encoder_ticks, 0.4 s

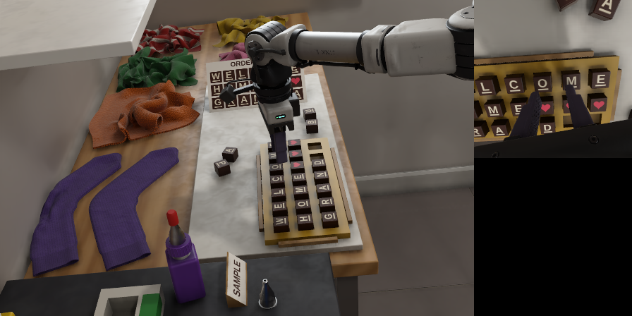R joints -76 89 98 104 93 82 130, 690 200 65, 0 0 -100, 37 -93 0, 34. Torso joints 690. Camera 485 1137 671, 25 -81 -54, -97 -22 -12
1183,3060,3166,3236,3106,2985,3526,34,690

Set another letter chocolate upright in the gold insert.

1364,3036,3144,2961,3100,2995,3476,34,690
